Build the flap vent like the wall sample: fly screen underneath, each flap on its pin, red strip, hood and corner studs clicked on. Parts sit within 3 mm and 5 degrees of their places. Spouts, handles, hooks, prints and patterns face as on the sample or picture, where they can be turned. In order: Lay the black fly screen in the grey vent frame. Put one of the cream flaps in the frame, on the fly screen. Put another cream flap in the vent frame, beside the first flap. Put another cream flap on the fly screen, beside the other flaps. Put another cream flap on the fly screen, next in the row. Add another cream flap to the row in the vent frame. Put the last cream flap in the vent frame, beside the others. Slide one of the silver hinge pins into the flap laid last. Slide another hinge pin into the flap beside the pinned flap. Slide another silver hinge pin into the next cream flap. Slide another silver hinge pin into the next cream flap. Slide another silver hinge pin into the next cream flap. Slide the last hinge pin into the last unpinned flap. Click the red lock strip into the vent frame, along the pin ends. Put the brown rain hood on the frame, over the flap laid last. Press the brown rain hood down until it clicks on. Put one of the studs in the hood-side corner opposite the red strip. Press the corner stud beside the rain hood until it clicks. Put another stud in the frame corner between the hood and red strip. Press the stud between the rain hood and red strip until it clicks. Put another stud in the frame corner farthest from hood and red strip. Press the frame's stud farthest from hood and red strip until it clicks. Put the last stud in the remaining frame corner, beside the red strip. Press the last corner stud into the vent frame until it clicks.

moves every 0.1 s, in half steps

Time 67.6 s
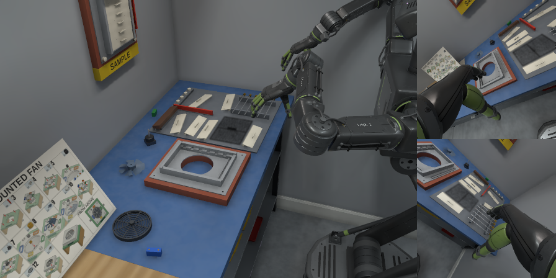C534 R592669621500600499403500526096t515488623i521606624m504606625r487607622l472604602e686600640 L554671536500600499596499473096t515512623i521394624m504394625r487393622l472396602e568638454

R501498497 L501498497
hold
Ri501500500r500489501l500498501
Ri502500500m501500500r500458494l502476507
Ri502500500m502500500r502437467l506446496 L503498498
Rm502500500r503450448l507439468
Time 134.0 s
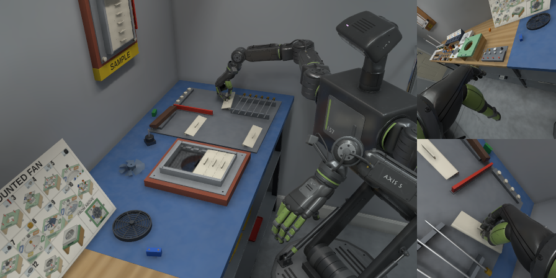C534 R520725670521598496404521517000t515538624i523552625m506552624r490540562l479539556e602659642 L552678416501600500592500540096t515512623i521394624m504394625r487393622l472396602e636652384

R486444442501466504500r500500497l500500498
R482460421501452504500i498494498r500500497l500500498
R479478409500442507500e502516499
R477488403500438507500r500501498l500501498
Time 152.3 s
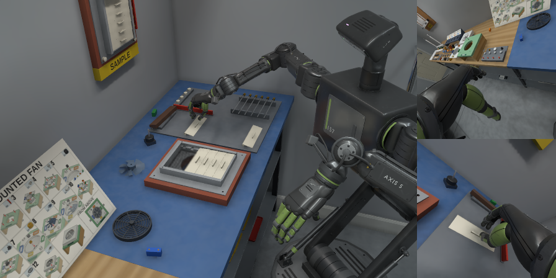C534 R485721618479597508410477536013t515533624i524561625m506561625r490540566l479539559e584662641 L552678415501600500592499540096t515512623i521394624m504394625r487393622l472396602e636652384

R502530496
R501530497
R499522498
R500514500
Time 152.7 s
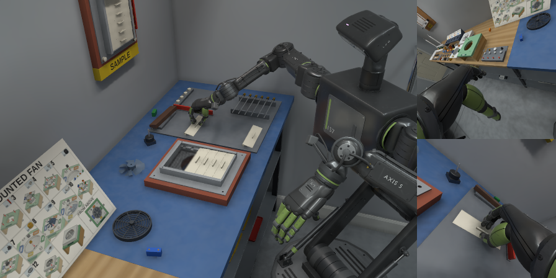C534 R485727618479598508410478536013t515533624i524561625m506561625r490540566l479539559e581661641 L552678415501600500592499540096t515512623i521394624m504394625r487393622l472396602e636652384

R500508500
hold
R500500500
hold
R502500499502500499500
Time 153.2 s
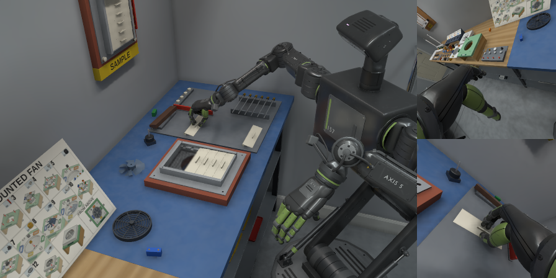C534 R485729618479598508410478536013t515533624i524561625m506561625r490540566l479539559e581661641 L552678415501600500592499540096t515512623i521394624m504394625r487393622l472396602e636652384

hold
hold
R500500500t500504500i500495500m500496500
hold
Ri500494500m500496501
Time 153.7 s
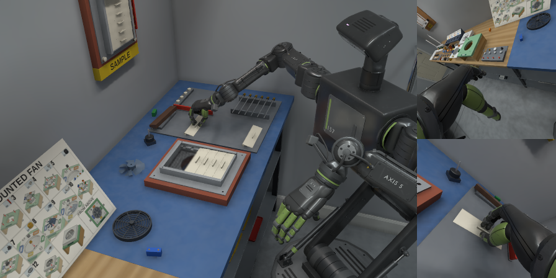C534 R485729618480598509410478536008t515535624i524558626m506558625r490540566l479539559e581661641 L552678415501600500592499540096t515512623i521394624m504394625r487393622l472396602e636652384

Rt500503500i500494499m500496500
Rt500503500i500494500m500495500
Rt500503501i500496500m500495500
Rt500501499i499499499m500499499
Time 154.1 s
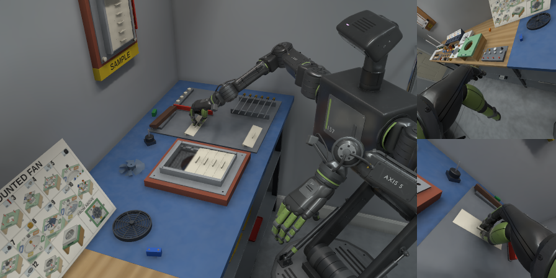C534 R485728618479597509410478536001t515537625i524553626m507554626r490540566l479539559e580661641 L552678415501600500592499540096t515512623i521394624m504394625r487393622l472396602e636652384

Rt500507497i499497498m499498498r500500499l500500499
Rt501512495i498494497m499496497r500500497l500500497
Rt501513495i498493497m499494497
R502498499i498493497r500500497l501500497
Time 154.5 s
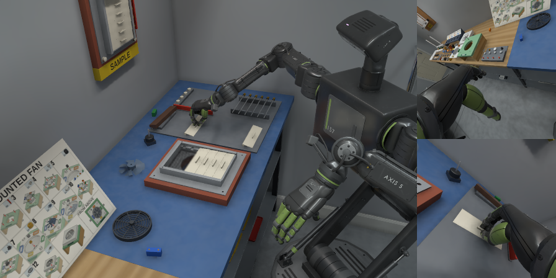C534 R485729618480598509409478536000t515539623i523554625m506554625r490540563l479539557e580661641 L552678415501600500592499540096t515512623i521394624m504394625r487393622l472396602e636652384

R502482499r500500497l501501498
R499460496r500500497l501501498e514506503
R499438479499500498500r500500497l500500498
R497424459499500496500
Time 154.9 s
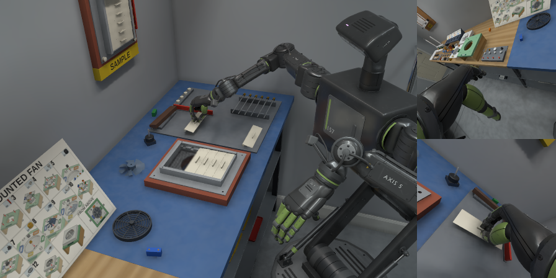C534 R485721616480598508409479536000t515539623i523553625m506554625r491540560l479540554e582662641 L552678415501600500592499540096t515512623i521394624m504394625r487393622l472396602e636652384

R495440429499500491500r500501497l500500498
R491462406498500489500
R489476395498500487500
R490480394498500487500r499501499l500501499
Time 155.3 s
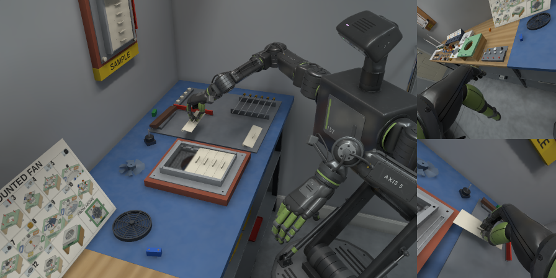C534 R484712598488599507408486537000t515539623i523553625m506554625r491541557l479540552e569660637 L552678415501600500592499540096t515512623i521394624m504394625r487393622l472396602e636652384

R490482394498500487500
R492482396498500487500
R490480394498500487500r500501499l500501499
R492480393497500488500e416472433
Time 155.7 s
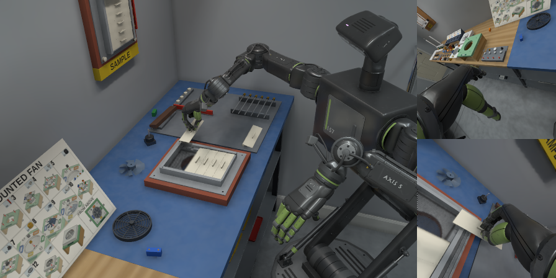C534 R482708575498600506407496537000t515539623i523553625m506554625r490541557l478541551e549656627 L552678415501600500592499540096t515512623i521394624m504394625r487393622l472396602e636652384

R493482395497500488500e421474430
R491484398498500487500e428478426
R492498403498500487500e434482421
R495510415498500489500
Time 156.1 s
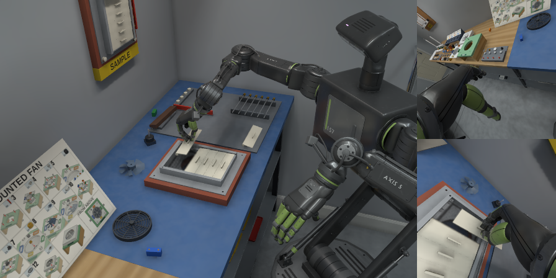C534 R480706552508600505407506537000t515539623i523553625m506554625r490542556l478542551e533651610 L552678415501600500592499540096t515512623i521394624m504394625r487393622l472396602e636652384

R499522443498500494500
R500530474498500497500
R500520493
hold
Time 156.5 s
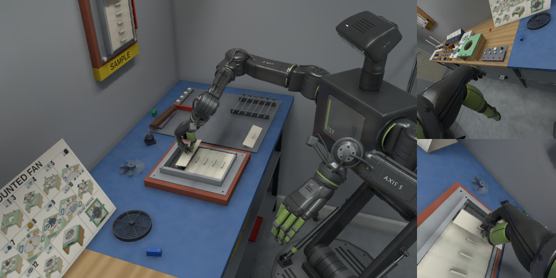C534 R480711544512599504407510537000t515539623i523553625m506554625r490542556l478542551e528652603 L552678415501600500592499540096t515512623i521394624m504394625r487393622l472396602e636652384

hold
hold
R500502500499502503500
R500508500
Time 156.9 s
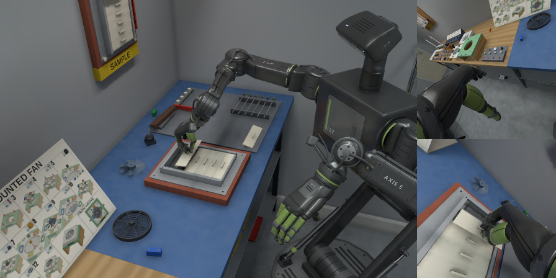C534 R480712544511599503408509537000t515539623i523553625m506554625r490542556l478542551e528652603 L552678415501600500592499540096t515512623i521394624m504394625r487393622l472396602e636652384

R502508499
R501506497
R499506496
R499506496
